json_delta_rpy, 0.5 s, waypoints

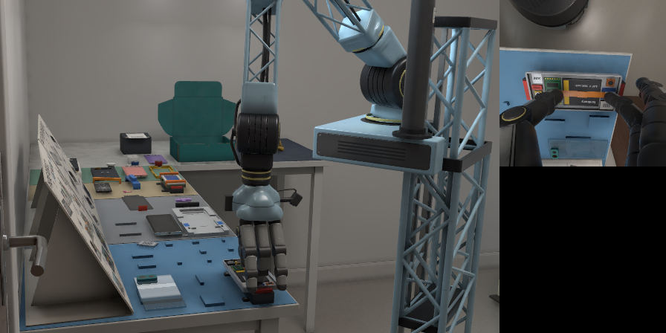R 148 545 855, 0 1 -100, -75 67 0, 69, tips 0 -45 176, 30 95 176, 0 47 178, -30 94 176. Base. Camera -504 1652 1336, 50 -84 -21, -85 -52 3

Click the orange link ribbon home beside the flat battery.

{"arm": {"position": {"x": 0.0, "y": 0.3, "z": 0.7}, "rotation": {"roll": 0.1, "pitch": 0.1, "yaw": 0.0}, "grip": 0.64, "thumb": {"thumb_x": 0.0, "thumb_y": -15.9, "thumb_z": -0.1}, "index": {"index_x": 0.0, "index_y": 26.2, "index_z": -17.0}, "middle": {"middle_x": 0.0, "middle_y": 11.8, "middle_z": -0.1}, "ring": {"ring_x": 0.0, "ring_y": 30.1, "ring_z": -20.0}}}
